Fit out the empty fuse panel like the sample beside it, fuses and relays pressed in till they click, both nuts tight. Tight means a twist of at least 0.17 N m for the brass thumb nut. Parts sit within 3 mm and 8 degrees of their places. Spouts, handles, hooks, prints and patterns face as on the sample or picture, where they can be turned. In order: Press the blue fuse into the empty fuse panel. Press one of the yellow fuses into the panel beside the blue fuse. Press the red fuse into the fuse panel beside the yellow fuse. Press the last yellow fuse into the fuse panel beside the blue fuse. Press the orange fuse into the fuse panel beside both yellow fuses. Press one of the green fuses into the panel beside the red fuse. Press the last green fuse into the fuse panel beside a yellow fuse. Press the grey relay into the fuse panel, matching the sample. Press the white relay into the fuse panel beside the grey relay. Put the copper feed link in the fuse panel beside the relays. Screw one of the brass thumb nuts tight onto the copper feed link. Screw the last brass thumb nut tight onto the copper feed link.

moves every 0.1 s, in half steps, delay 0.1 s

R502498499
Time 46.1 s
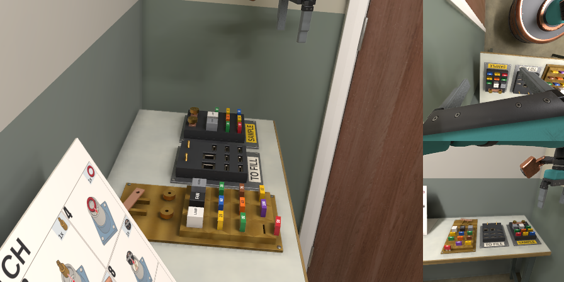C527 R553563520500600500527500404110

E491510
E467534
E433568
E400602
E377626
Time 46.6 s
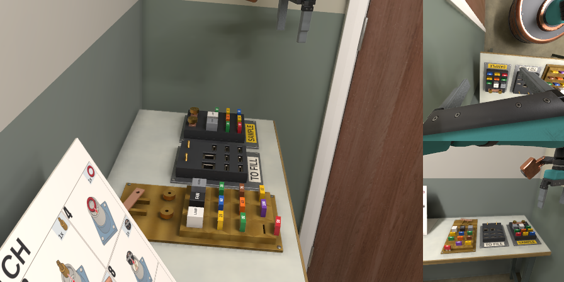C527 R553563520500600500527500404110

E370634
E380623
E407595
E443558
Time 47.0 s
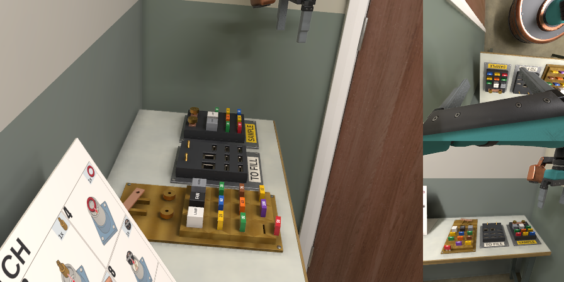C527 R553563520500600500527500404110

hold
hold
hold
hold
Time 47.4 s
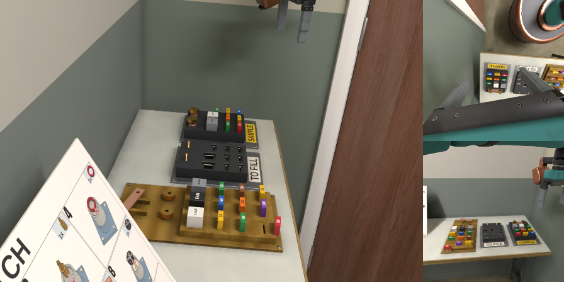C527 R553563520500600500527500404110

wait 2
R497502487500498500460
R491508471500496500460
R479520442500490500460
R470530417499484502460
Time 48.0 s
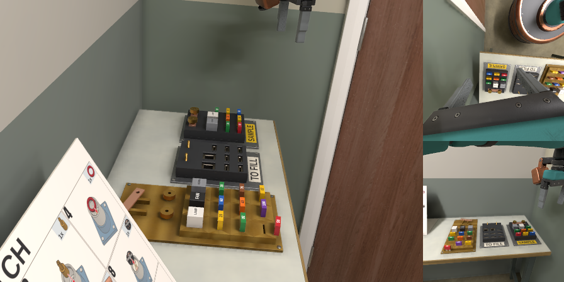C527 R552564518500600500527500404087

R460538396499476502460
R457544385499470502471
R454546379500462500500
R454548380500456500500
